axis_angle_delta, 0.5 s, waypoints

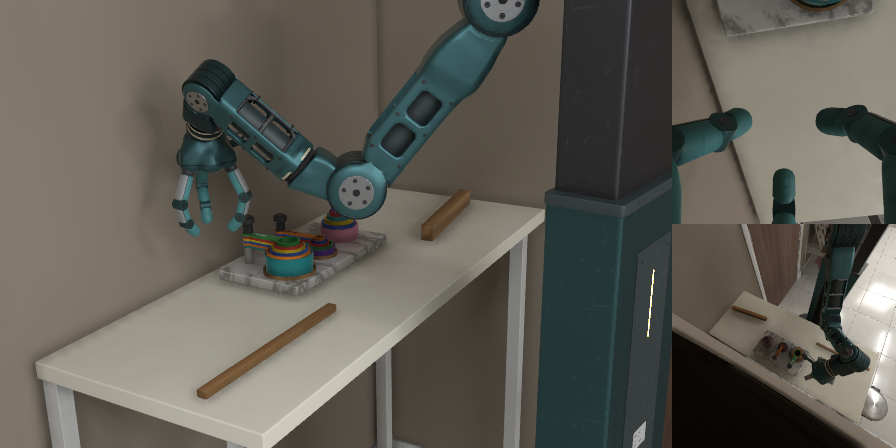R 472 224 142, 0 0 -100, -86 51 0, 54, tips 0 -35 152, 31 18 152, -31 18 152. Base. Camera -588 1151 590, 62 -72 -31, -77 -64 -3

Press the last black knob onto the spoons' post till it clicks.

done
